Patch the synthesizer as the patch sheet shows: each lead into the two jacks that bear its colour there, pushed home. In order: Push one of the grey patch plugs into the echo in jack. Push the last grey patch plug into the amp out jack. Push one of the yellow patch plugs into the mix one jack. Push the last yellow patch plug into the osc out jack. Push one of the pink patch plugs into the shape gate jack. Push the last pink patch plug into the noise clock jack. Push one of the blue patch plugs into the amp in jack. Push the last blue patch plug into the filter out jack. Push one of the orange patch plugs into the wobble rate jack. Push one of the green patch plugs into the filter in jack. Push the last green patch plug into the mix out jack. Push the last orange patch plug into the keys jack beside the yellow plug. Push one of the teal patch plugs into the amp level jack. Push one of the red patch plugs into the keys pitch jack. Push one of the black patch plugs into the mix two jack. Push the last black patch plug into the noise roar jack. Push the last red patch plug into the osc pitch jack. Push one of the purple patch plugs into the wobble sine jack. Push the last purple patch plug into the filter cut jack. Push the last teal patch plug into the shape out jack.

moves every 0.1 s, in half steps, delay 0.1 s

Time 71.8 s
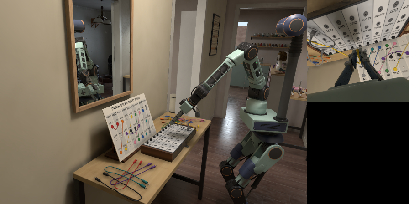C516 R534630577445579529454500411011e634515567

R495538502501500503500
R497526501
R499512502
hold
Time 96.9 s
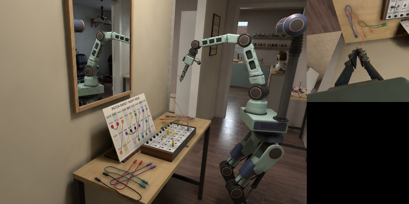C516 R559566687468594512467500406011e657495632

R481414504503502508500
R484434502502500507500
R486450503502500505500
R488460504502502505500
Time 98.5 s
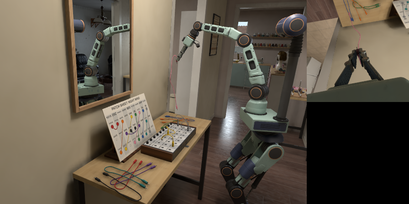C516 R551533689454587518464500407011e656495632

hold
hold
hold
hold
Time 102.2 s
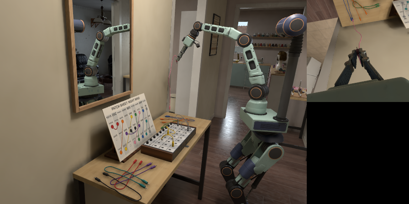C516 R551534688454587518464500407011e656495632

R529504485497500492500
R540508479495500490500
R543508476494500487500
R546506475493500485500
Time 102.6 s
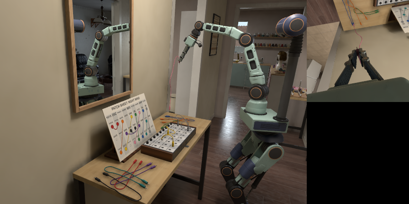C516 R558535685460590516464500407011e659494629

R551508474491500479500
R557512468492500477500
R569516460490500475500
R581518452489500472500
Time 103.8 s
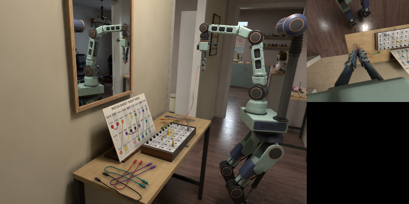C516 R598547657509600497463500407011e669490618

R523524462495500492500
R515518472497500492500
R509516478498500495500
R505516481497502497500
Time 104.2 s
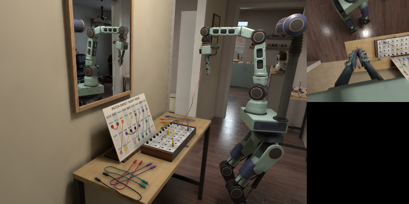C516 R603552649515599494464500407011e671489615

R501514481
R496516481
R492528469
R486544454500502500500
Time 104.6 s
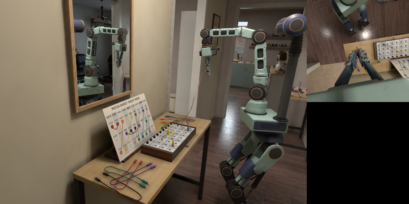C516 R603556645516598493463499407011e672489614

R475562437
R466572431500502500500
R457576432501504503500
R452576436500504504500
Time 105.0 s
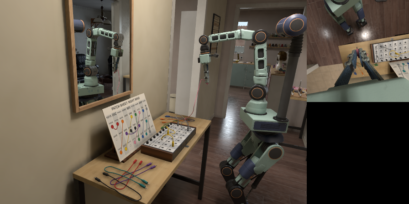C516 R597570632517598493461500408011e669489614

R446576441502504507500
R442576446504504512500e466510517
R438572450507502520500
R437566459510502525500
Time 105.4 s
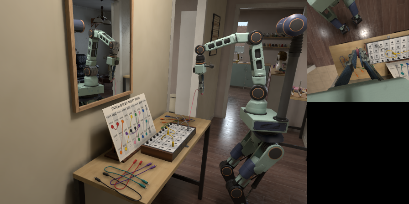C516 R585587619511599496459501409011e661491617

R439558464514502531500
R437556467516502536500
R437556469517502539500
R432556470516502536500
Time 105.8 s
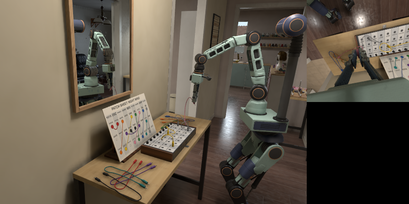C516 R572600611488599506457501410011e658492615

R427560466516504536500
R424564464516504536500
R424564462514502531500
R424568462513502528500
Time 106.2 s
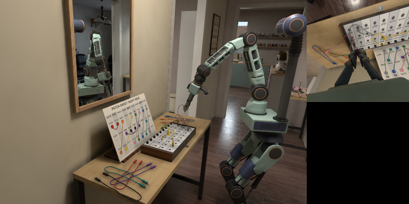C516 R557614603465592518455500411011e645496610

R433566468510502523500
R448564474508500518500
R468558488505500510500
R485554499502500505500
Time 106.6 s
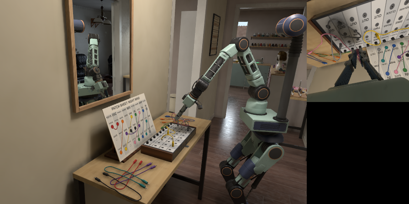C516 R544629596453585525454500411011e631505599

R495540502
R497524501
R499512502
hold
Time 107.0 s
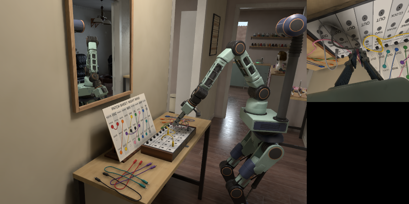C516 R543636597452584525454500411011e627508596

hold
hold
R499504502499500502500
R499510502
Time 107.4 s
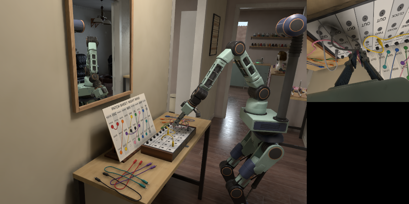C516 R543637597451584525454499411011e627508596

R502514501
R500514500502500501500
R500516500
R500516500
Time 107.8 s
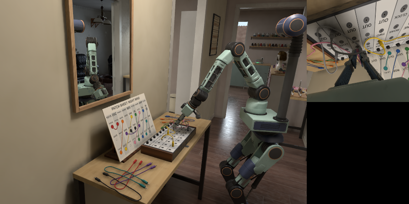C516 R543640597450583525454499411011e626510594

R501512503
hold
hold
R501512503
R501516503
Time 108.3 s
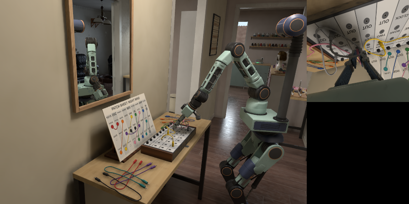C516 R543641597450583525454499411010e625510593

hold
R502510501
hold
hold
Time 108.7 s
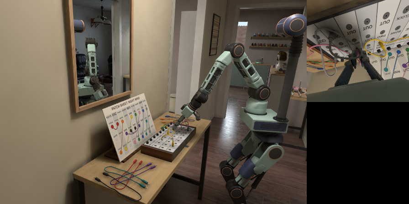C516 R543642597450582526454499411010e625511593

R502514501
R502520501
R502524501
R503528499
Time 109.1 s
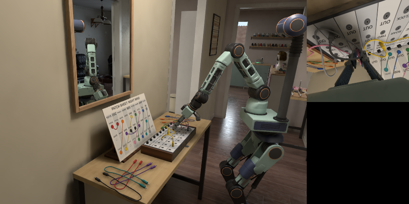C516 R543642597449582526453499411011e624511592

R503528499
hold
hold
R502520501
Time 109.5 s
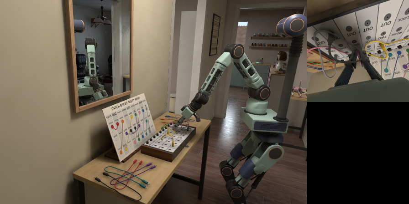C516 R543643597449582526454499411011e624512592

R502516501
R500508500499500497500
R500498500500500500500
R500496500
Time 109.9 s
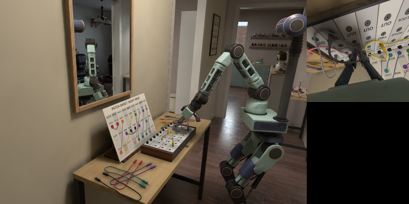C516 R543643597449582526454499411011e624512592

hold
hold
R500496500501500503510
R500496500501500503508
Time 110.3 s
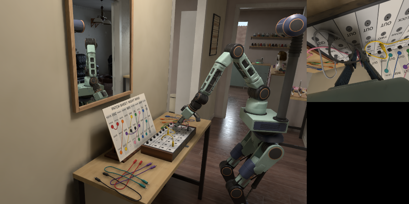C516 R543643597449582526454499411011e624512591

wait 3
R500500500
hold
hold
R500484500500500500505
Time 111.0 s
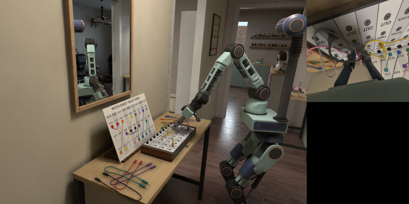C516 R543643597448581526454499411019e624512591

R500466500
R501438503499500497500
R504418506499498497500
R514408509497492492500
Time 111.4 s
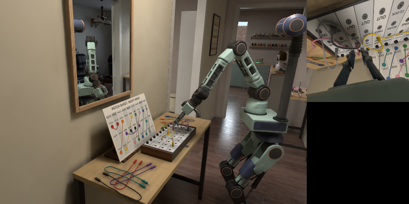C516 R543630597449582526454499411024e632505596

R524408520495488485500
R533412536493484480500
R540420545492480477500
R540428558490476475500
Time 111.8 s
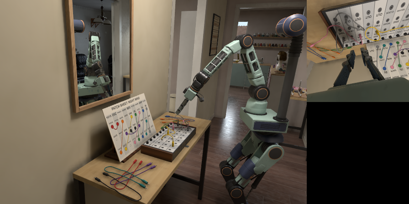C516 R550611604458589516465500406024e647496611

R537438570491476473500
R533452581492476471500
R530466589494476472500e509504550
R524484595496476473500
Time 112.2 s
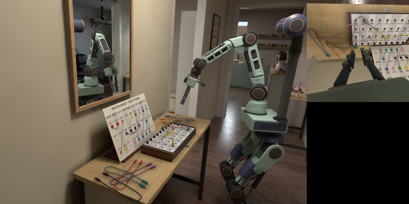C516 R557600620474596505482500402024e654494621

R518498603496476471500
R508514602498476471500
R501528599500476472500
R494540599502476473500
